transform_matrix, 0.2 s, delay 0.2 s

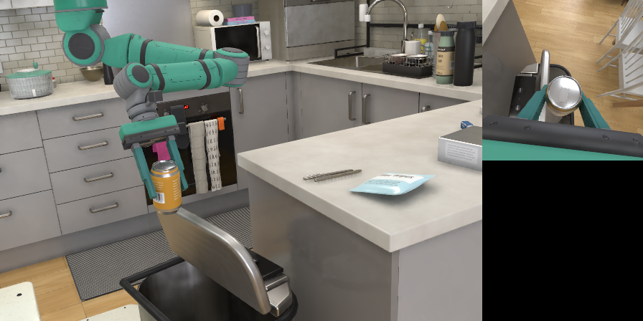R 89 -553 939, 3 -54 -84, -100 -5 0, 64. Camera -211 -1590 1341, 41 86 -31, 89 -45 -8
matrix: 0.044 -0.999 0.033 0.089 -0.839 -0.054 -0.541 -0.553 0.542 -0.004 -0.840 0.939; gripper: 0.064

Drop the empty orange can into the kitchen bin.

matrix: 0.029 -0.999 0.019 0.078 -0.841 -0.034 -0.540 -0.550 0.540 0.000 -0.842 0.896; gripper: 0.061
